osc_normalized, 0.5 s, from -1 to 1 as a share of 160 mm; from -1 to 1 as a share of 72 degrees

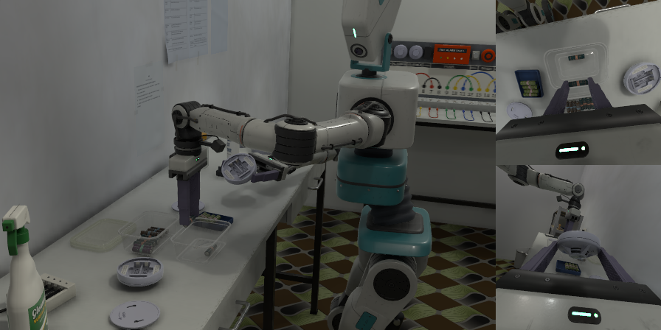R 414 107 123, 36 92 15, 91 -38 17, 102. L 466 399 91, 0 0 -100, 7 100 0, 48. Base. Camera 0 1657 648, 23 -92 -30, -97 -25 2

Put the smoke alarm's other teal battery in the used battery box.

[0.000, 0.000, 0.000, 0.000, 0.000, 0.000, -0.44, -0.007, 0.014, -0.134, 0.000, 0.000, 0.000, 0.41, 0.000, 0.000, 0.000]
